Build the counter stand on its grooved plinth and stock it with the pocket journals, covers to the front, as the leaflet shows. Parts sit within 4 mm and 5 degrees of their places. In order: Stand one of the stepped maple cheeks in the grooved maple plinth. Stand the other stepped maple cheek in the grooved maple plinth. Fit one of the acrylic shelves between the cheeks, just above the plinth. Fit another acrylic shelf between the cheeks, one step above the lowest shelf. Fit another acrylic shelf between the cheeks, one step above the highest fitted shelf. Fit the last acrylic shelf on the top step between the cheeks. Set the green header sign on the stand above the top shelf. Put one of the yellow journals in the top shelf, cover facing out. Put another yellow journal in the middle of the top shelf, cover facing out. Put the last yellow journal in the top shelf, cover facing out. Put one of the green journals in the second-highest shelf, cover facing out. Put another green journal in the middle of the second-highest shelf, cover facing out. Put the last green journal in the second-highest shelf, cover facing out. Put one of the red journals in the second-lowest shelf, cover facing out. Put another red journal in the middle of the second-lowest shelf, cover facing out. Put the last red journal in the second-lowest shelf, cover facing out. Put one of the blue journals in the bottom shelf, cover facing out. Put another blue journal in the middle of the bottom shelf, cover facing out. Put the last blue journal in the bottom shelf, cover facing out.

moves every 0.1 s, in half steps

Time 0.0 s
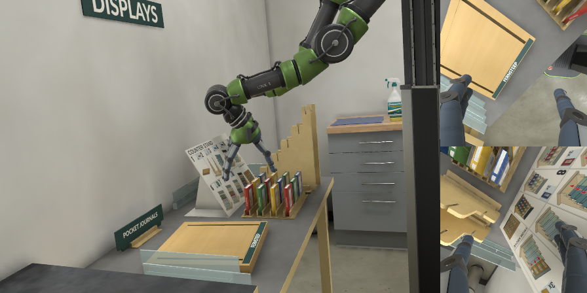C509 R517573687500600500402500480126t500425646i512574647m488574647e576499647 L511568542500600500598500520126t500575645i512426647m488426647e575484528

R503498499t500501500i500499500m500499500 L503498499
R511496504496494499500t500509500i500491500m500491500 L501502485499502508500
R526494512489482496500t500512500i500488500m500488500 L496508464496506518500
R544492525479468492500t500511499i500489499m500489499 L497514433496508535500
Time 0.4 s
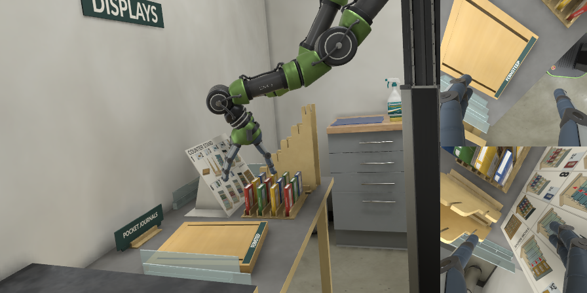C509 R519573688502600497403501475111t500435646i512563647m488563647e577499648 L510569539495600499598505519126t500575645i512426647m488426647e577486528

R558490534471452487500t500510499i500490499m500490499 L504516403494512551500
R572488542465442485500t500511500i500489500m500489500 L518510381497514561500
R583482546462436482500t500512500i500488500m500488500 L540494368498520563500
R587482547463438480500t500512500i500488500m500488500 L560476367502528558500
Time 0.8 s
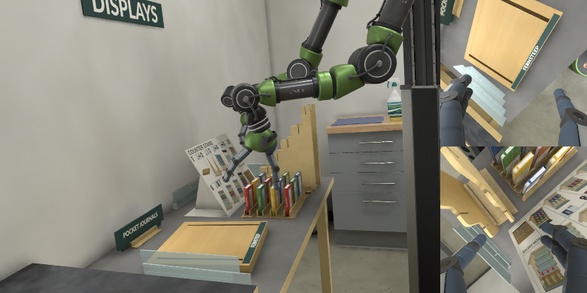C509 R530571695513597480415501447084t500449645i512550647m488550647e579499651 L512571521465594500593535510126t500575645i512426647m488426647e598500521

R581482541468448482500t500512500i500488500m500488500 L580460372504538546500
R563488532478462485500t500512500i500488500m500488500 L591450380506546536500
R538492518486478491500t500512500i500488500m500488500 L600448390505550525500
Rt500512500i500488500m500488500 L608448397502552518500
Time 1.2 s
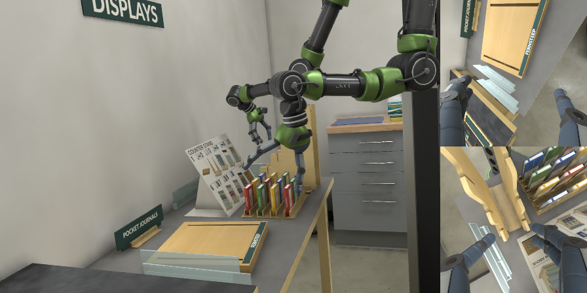C509 R539570699525593472427499431058t500462646i512537647m488537647e581499654 L523564505449585512585552493126t500575645i512426647m488426647e622508517

Rt500502500i500498500m500498500 L613450403498552512500
Rt500512498i500491499m500491499 L618452407493548508500
Rt500505500i500495500m500495500 L619452410485544505500
Rt500511497i500491498m500491498 L621452410480540503500
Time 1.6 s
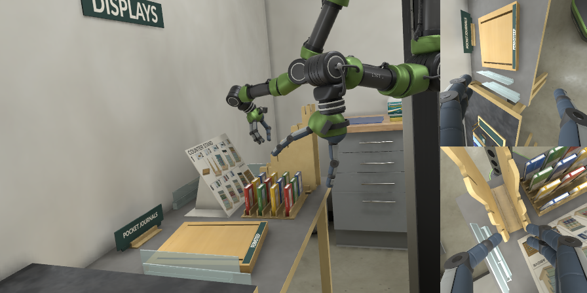C509 R539570700526592472429499430037t500473645i512527646m488527646e581499654 L543555488449583524576556467126t500575645i512426647m488426647e634510518

Rt500499500i500499500m500499500 L620452412475538499500
Rt500498501 L621450415472538494500
Ri500502501m500502501 L620448418471540491500
L619444420471544487500
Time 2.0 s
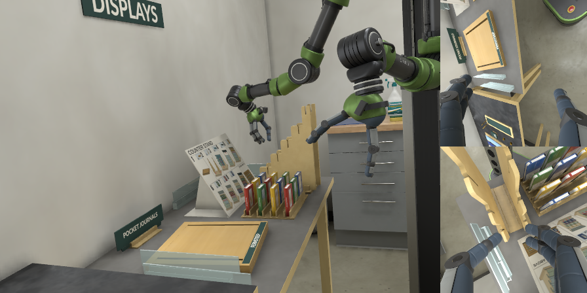C509 R540570700526592472429499430038t500472645i512527646m488527646e581499654 L562547475455587522567548444126t500575645i512426647m488426647e642510522

L620442423471548485500
L621440426473556480500
L621438426479564477500
L621442427484568475500
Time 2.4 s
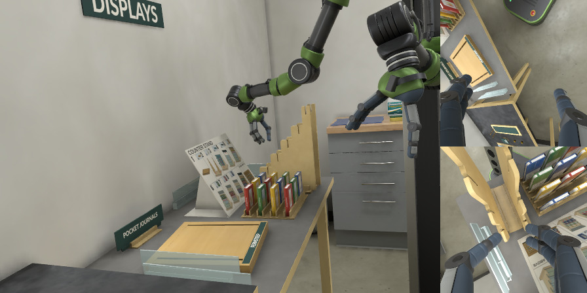C509 R540570700526592472429499430038t500472645i512527646m488527646e581499654 L582538464471593521550534420126t500575645i512426647m488426647e644510525

L620448425491568473500
L609456430495562475500
L592466440499550480500
L567478457499536485500
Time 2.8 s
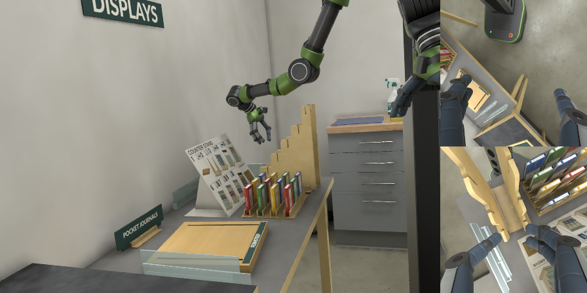C509 R539569700526592472428499430038t500472645i512527646m488527646e581499654 L599531454490596525525527407126t500575645i512426647m488426647e641510523

L539488474
L519494488500510496500
hold
hold
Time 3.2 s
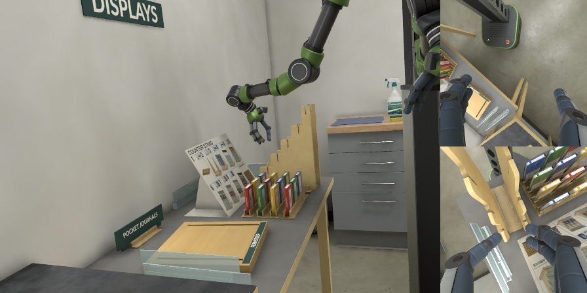C509 R539569700526592472429499430038t500472645i512527646m488527646e581499654 L602530451494597525520526406126t500575645i512426647m488426647e640510521

hold
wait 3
R505498498 L503500497
hold
hold
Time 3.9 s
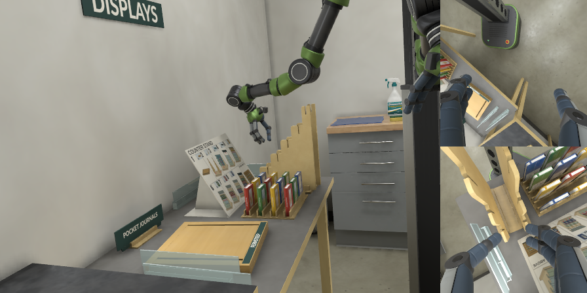C509 R540569699526592472429499430038t500472645i512527646m488527646e581499654 L602530451494597525520526406126t500575645i512426647m488426647e640510521

R503498499
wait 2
B502501499
B508506494
L503500499 B517514487
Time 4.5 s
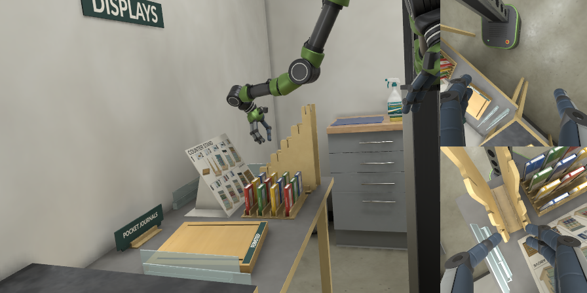C509 R540569699526592471428499431038t500472645i512527646m488527646e581499653 L601530451494597525519526405126t500575645i512426647m488426647e638510520

B527522479
B536528474
B544533469
B549536465
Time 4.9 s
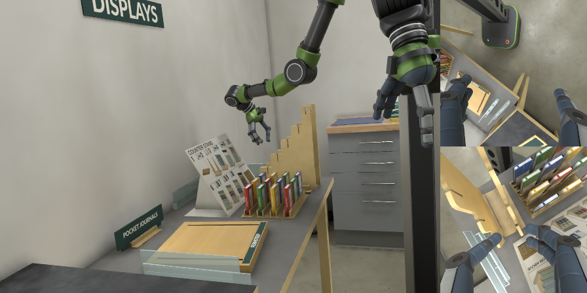C509 R537569692523592469422499437038t500472645i512527646m488527646e575499644 L576530439496597526511526404126t500575645i512426647m488426647e622510507

B552538462
B553539461
B552539461
B549536463
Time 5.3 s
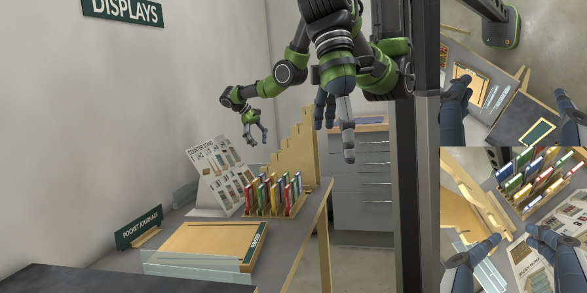C509 R531569683520592467416499446038t500472645i512527646m488527646e563499632 L540530428500597526500526403126t500575645i512426647m488426647e595510490

B544533467
B537528473
L506498502500500500500 B529523479
B520516485
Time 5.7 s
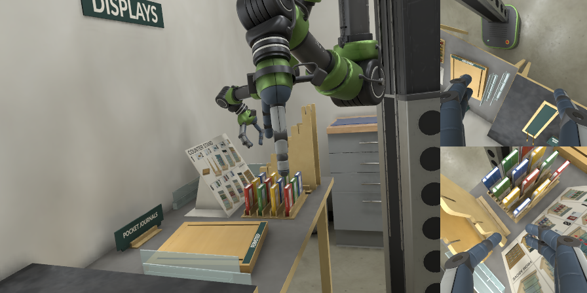C509 R526569678517592466412499453038t500472645i512527646m488527646e555499623 L516531422502597526493526404126t500575645i512426647m488426647e574510480

R508500503499500502500 B511508492
hold
hold
L505496504
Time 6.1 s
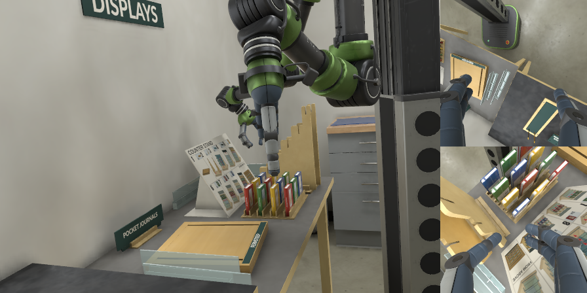C509 R526569678516592465411498454038t500472645i512527646m488527646e553500622 L515530422502597526492526404126t500575645i512426647m488426647e571510478

hold
hold
hold
hold
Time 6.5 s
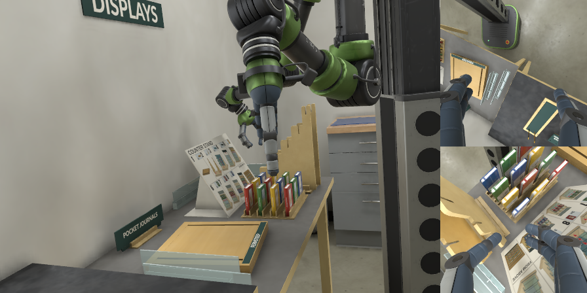C509 R526569678517592465411498454038t500472645i512527646m488527646e553499622 L514530422502597526492526404126t500575645i512426647m488426647e570510478

hold
hold
hold
hold
